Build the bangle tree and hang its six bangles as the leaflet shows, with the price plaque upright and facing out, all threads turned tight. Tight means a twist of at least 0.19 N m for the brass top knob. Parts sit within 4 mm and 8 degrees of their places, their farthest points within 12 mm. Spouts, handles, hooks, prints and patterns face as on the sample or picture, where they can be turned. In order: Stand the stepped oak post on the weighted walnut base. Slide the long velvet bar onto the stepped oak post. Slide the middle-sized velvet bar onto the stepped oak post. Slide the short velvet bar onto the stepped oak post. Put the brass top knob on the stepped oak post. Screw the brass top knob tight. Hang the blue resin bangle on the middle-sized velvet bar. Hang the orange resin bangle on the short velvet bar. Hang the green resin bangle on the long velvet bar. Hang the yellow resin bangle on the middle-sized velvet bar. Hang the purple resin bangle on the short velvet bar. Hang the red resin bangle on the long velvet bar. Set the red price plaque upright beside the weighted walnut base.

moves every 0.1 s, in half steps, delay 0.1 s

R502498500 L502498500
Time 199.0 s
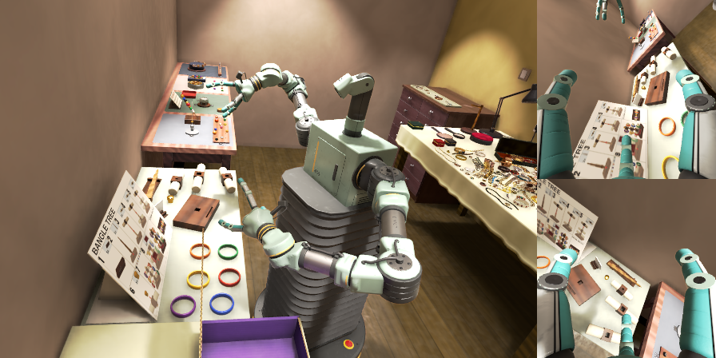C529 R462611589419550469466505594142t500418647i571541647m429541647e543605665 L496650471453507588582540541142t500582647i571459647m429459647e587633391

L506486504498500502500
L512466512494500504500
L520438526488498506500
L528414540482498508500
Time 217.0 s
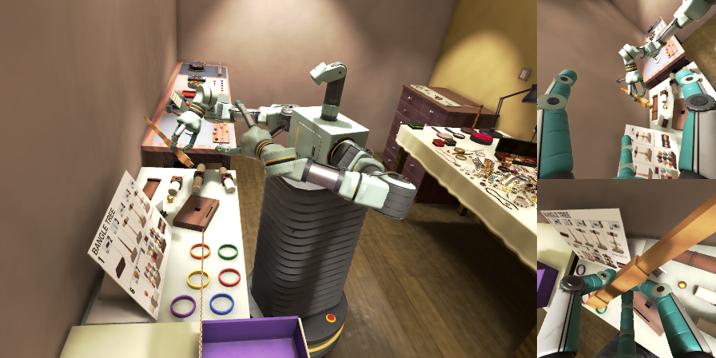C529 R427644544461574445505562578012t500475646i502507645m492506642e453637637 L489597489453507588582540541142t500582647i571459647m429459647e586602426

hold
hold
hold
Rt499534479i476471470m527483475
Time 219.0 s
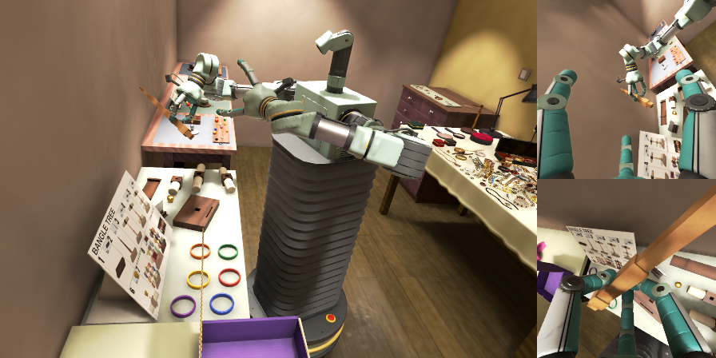C529 R427615545461574445505562578012t500475646i502507645m492506642e453610636 L489567489453507588582540541142t500582647i571459647m429459647e586575426

R502448502e498452494 L504448502e494452500
R502452502t499534479i478470472e500456496 L502452502e494454500
R502452502e500456496 L502454502e494454500
R502458502e500460496 L502458502e494456498
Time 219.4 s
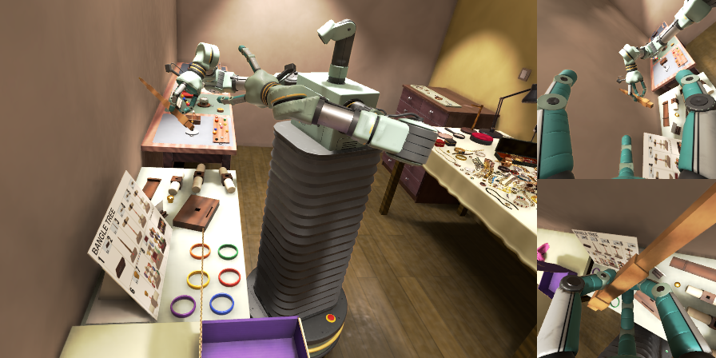C529 R427606545461574445505562578012t500475646i503507645m493506642e453601636 L489559489453507588582540541142t500582647i571459647m429459647e586566426

R502466502e500468496 L502468502e494462498
hold
hold
hold
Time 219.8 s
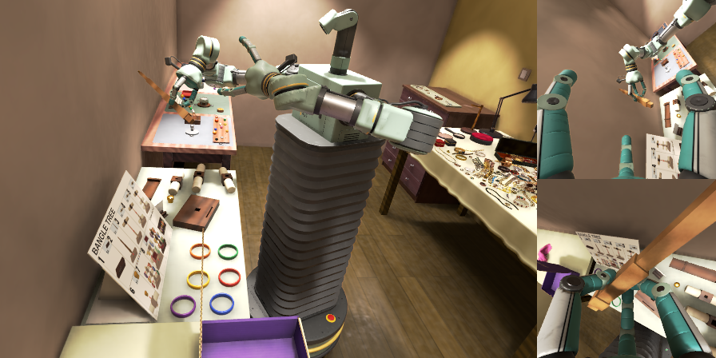C529 R427601545461574445505562578012t500475646i503507645m493506642e453595637 L489554489453507588582540541142t500582647i571459647m429459647e586559426

hold
hold
hold
R508512494498506508500 L504494504
R516532482494510516500
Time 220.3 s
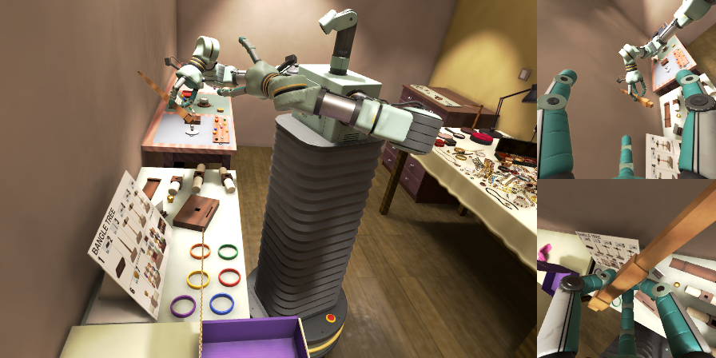C529 R427602545461574445506562578012t500475646i503507645m493506642e453595637 L489555489453507588582540541142t500582647i571459647m429459647e587559426

R528554456492516528500
R539562430488520536500
R549568402490522544500e503596384
R555570384490522550500e515612356
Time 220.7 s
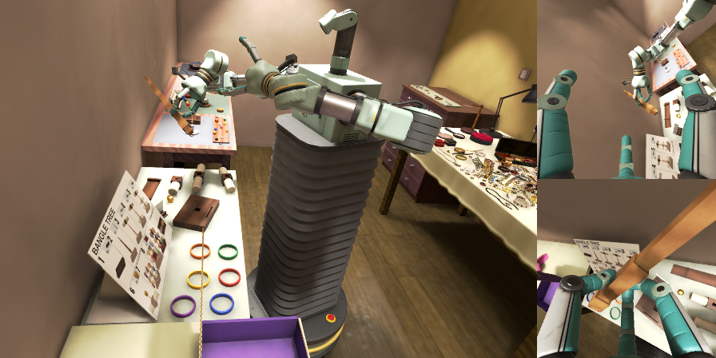C529 R430610539447565446503565576012t500475646i503507645m493506642e453603632 L489554489453507588582540541142t500582647i571459647m429459647e587559426

R557574378496516556500e531616346
R559580386503510560500e543606364
R555592410513500560500e541578404
R551598436522488558500
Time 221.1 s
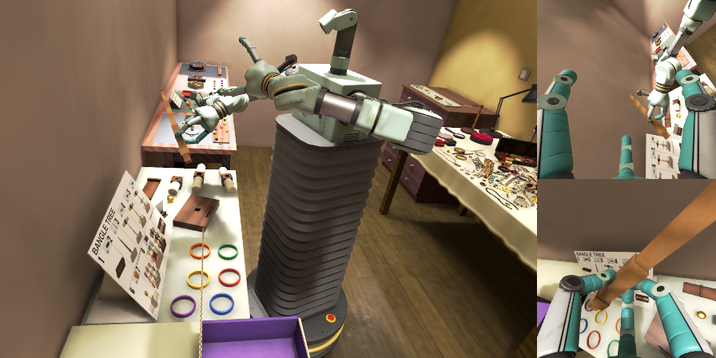C529 R438623518425544451490566574012t500475646i503507645m493506642e457622607 L489554488453507588582540541142t500582647i571459647m429459647e587559426

R538602476528474550500t499535478i478469472m526483476
R526602508532462542500
R512598540534454534500
R506594560532448526500
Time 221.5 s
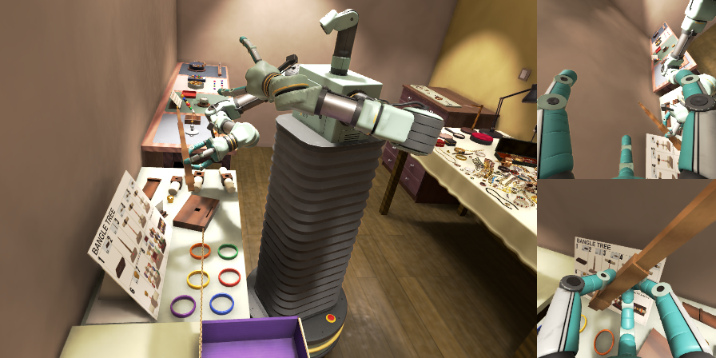C529 R446643511421526445459545580011t500475646i503507645m493506642e459626608 L489554488453507588582540541142t500582647i571459647m429459647e586559426

R501590576530444520500
R497586586528442516500
R493584594526440514500
R491582596524440510500
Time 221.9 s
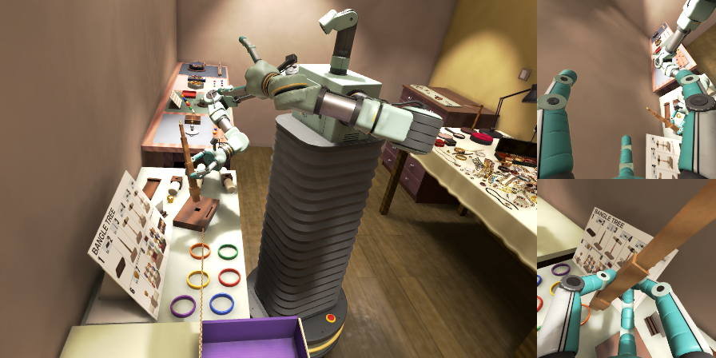C529 R446657521436528428433526570011t500475646i503507646m493506642e456617623 L489554489453507588582540541142t500582647i571459647m429459647e587559426

R491578592520442508500
R491570584518446504500e521472590
R493562574514452504500e531502580
R496550558512462502500e533518564
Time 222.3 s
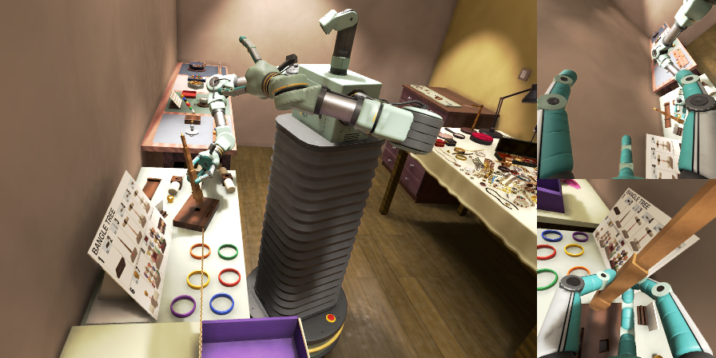C529 R445671536461534414412514545011t500475646i503507646m493506642e457607641 L489554489453507588582540541142t500582647i571459647m429459647e587559426

R498540544508470502500
R496532534506476500500t499535479i479469473
R496532530506478500500
R496536526506482500500
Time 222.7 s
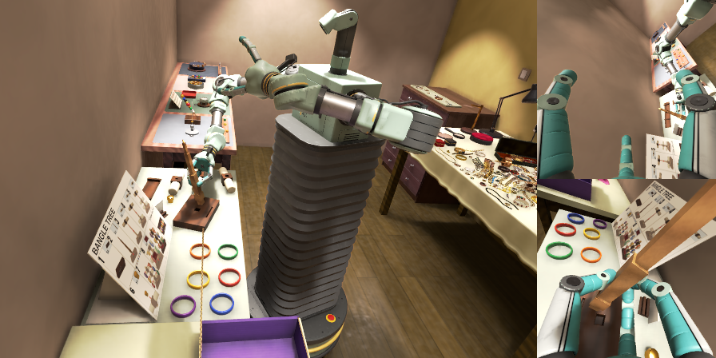C529 R445679545479539410405512527011t500475646i503507646m493506642e462610650 L489554489453507588582540541142t500582647i571459647m429459647e586559426

R500536520504484500500
R502526512502488500500
hold
Rt499535478
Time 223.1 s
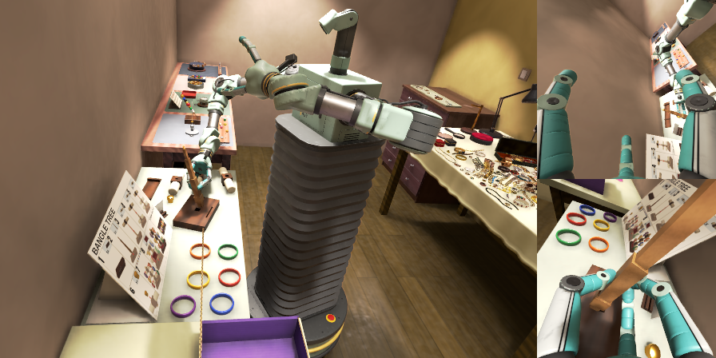C529 R444686548488541410402511518011t500475646i504506646m494506642e462610649 L489554489453507588582540541142t500582647i571459647m429459647e586559426

hold
hold
hold
hold
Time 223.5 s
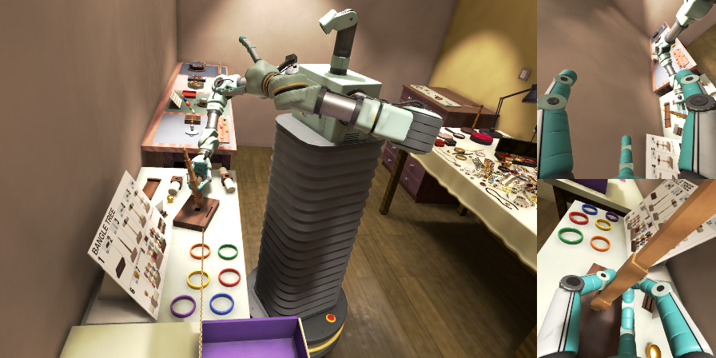C529 R444687549489541410402511517011t500475646i504506646m494506642e461610648 L489554489453507588582540541142t500582647i571459647m429459647e586559426

R502494500
hold
hold
R504496500
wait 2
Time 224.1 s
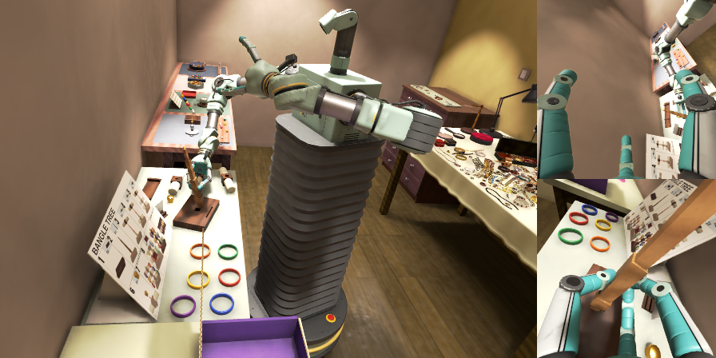C529 R444686548489541410402511517011t500475646i504506646m494506642e461610648 L489554489453507588582540541142t500582647i571459647m429459647e586559426

R500502498500498504500
R498506496498494508500
R498510496496490512500
R498510496496490512500
R498510498
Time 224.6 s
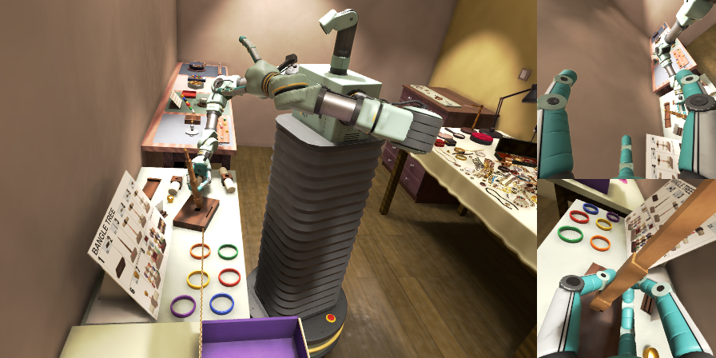C529 R444687548490540409401508514011t500475646i504506646m494506642e461611647 L489554489453507588582540541142t500582647i571459647m429459647e586559426

R500510498
R500506498
R498502498
R496498496500500502500
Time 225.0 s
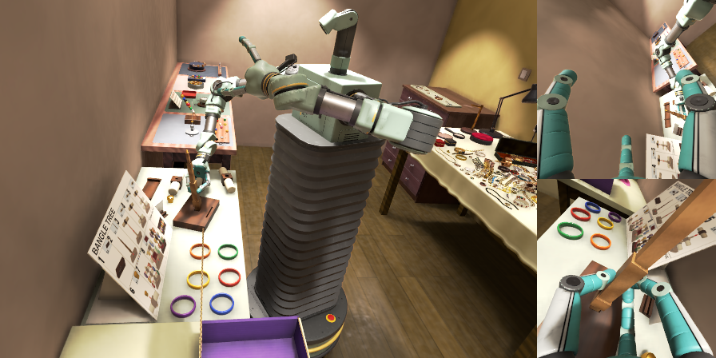C529 R443690547491539408401504512011t500475646i504506646m494506642e460612644 L489554489453507588582540541142t500582647i571459647m429459647e586559426

R494498496498500504500
R500498500494500506500
R508498506492500510500
R514498510490500514500
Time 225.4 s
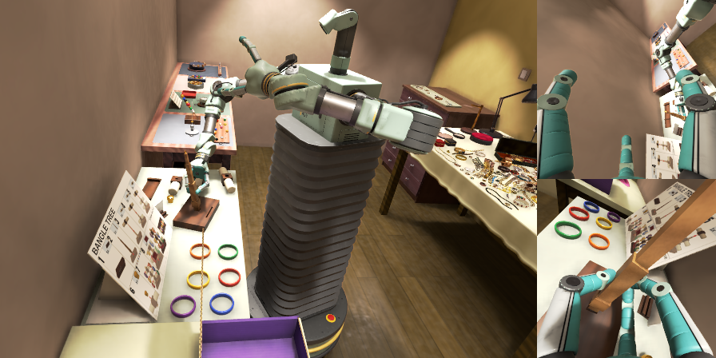C529 R442690547491538408401503511011t500475646i504506646m494506642e460613644 L489554489453507588582540541142t500582647i571459647m429459647e587559426

R518498512490500518500
R518500514488500518500
R518502514490500516500
R512502510
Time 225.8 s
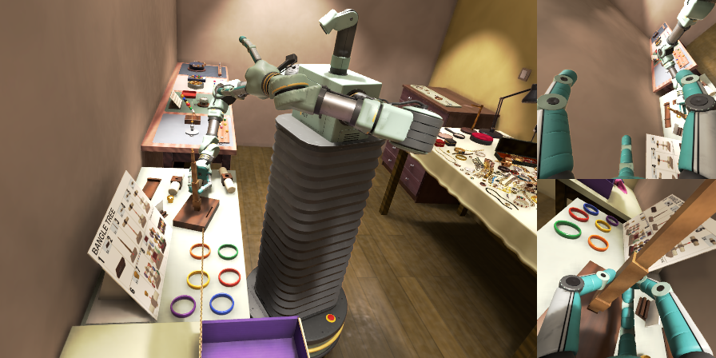C529 R445690548488531406401495511011t500475646i504506646m494506641e463617647 L489554489453507588582540541142t500582647i571459647m429459647e587559426

hold
R504500502
hold
hold
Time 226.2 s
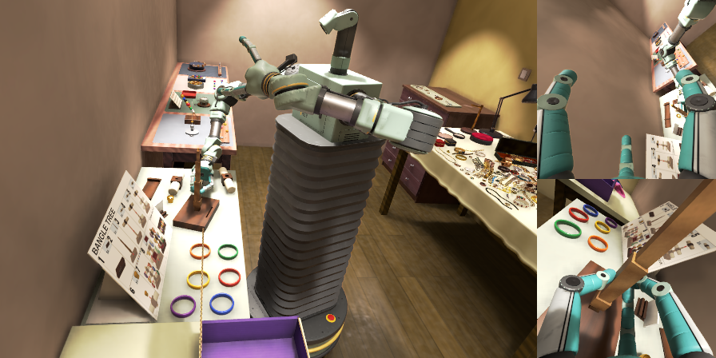C529 R446690549486528405401491511011t500475646i504506646m494506641e464618648 L489554489453507588582540541142t500582647i571459647m429459647e586559426

hold
R502502502
R502508500
R502512500
R502514500
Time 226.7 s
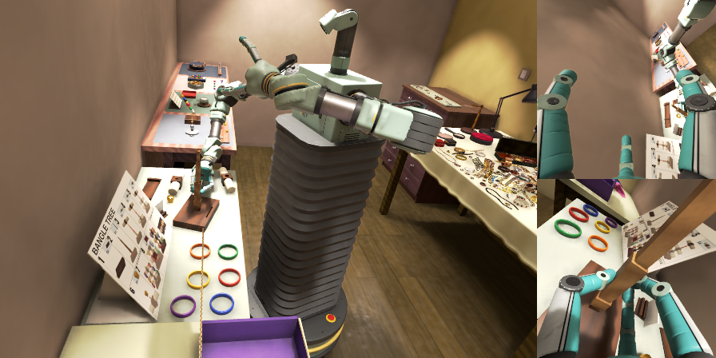C529 R446690549486528405401491512011t500475646i504506646m494506641e465619648 L489554489453507588582540541142t500582647i571459647m429459647e586559426

R502514502
R502514502
R502514502
R502512502t499535478i479469473
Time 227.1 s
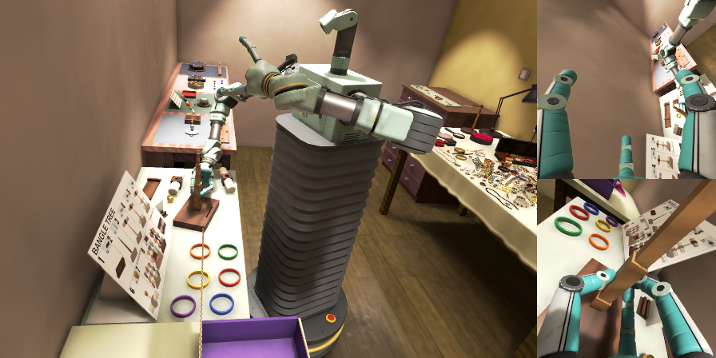C529 R446693549487528405401491511011t500475646i504506646m494506641e465621646 L489554489453507588582540541142t500582647i571459647m429459647e586559426

R502512502t499535478
R502514502t499535478
R502514500t499536478
R502516500t499535478
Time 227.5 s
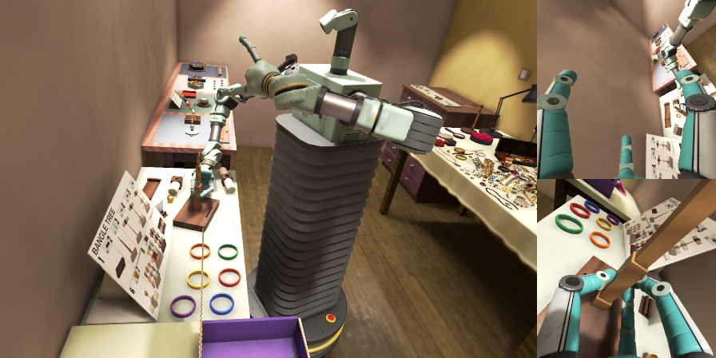C529 R446695549486528405401491511011t500475646i505506646m495506641e465622646 L489554489453507588582540541142t500582647i571459647m429459647e586559426

R502520502t499535478i478469473
R502524502502500500500t499535479
R502528502t500534481i466477463m523483477
R504532502
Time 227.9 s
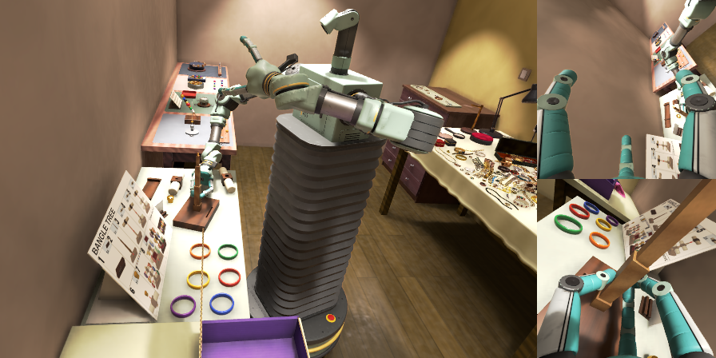C529 R446695549487526404401491512011t500475646i505506646m496506641e465623644 L490554489453507588582540541142t500582647i571459647m429459647e586559426

R502536504
R502540504
R498500500500500500500
R502498502504500500500
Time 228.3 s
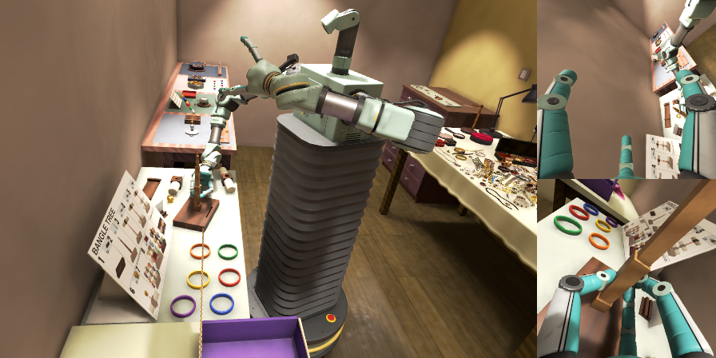C529 R446696549487525404401491511011t500475646i505507646m496507641e465624643 L490554489453507588582540541142t500582647i571459647m429459647e586559426

hold
hold
hold
hold
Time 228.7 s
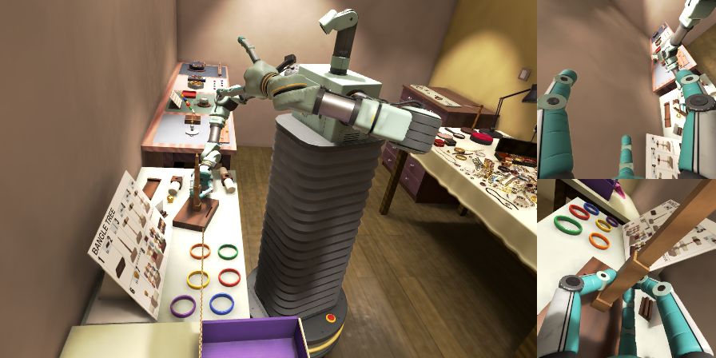C529 R446695549487526404401492511011t500475646i504507646m495507641e465623645 L488554489453507588582540541142t500582647i571459647m429459647e586559426

R506502506
hold
R504502506
R504502506500500502500
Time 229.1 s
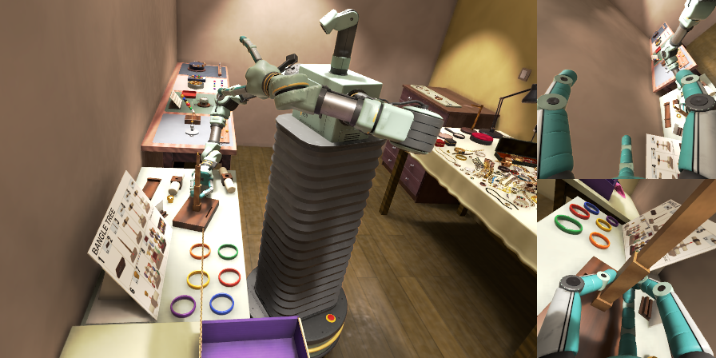C529 R446695549487526404401491511011t500476645i504507646m495507641e465623645 L489554489453507588582540541142t500582647i571459647m429459647e586559426

R504500506
R504498504
R504498504500500500500
R504498502t500525487i473480475m519486483
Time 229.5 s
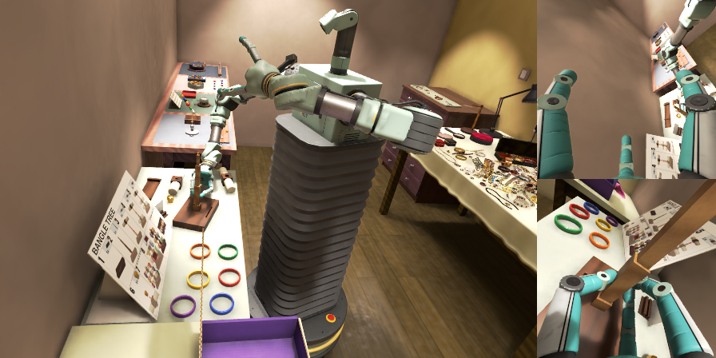C529 R446695549486526404401490511012t500476645i504508645m495507641e466623646 L489554489453507588582540541142t500582647i571459647m429459647e586559426

Rt500509496i490492493m507495495
Rt500499500i501500500m499500500
Rt500498500i502501500m498501500
Rt500497500i502501499m497501500
R502496500t500497499i503501499m497502500
